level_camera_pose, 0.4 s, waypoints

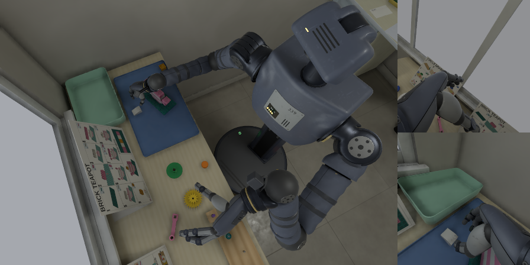R -313 1063 579, -22 94 -26, -77 0 64, 24, tips 15 19 124, 15 74 125, 6 43 73, -10 40 66, -22 39 59. L -17 618 31, -84 48 27, 29 -4 96, 96, tips 15 12 123, 21 -106 124, 4 -106 125, -13 -107 122, -28 -104 102. Base. Camera 1160, 0 93 36, 100 0 0
R422766395478594474423500564024t500500500i500500500m500500500r500500500l500500500 L496655258416548527529496596096t500500500i500500500m500500500r500500500l500500500 B500500500

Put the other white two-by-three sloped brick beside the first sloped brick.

R418775391473595485451500587024l500501500
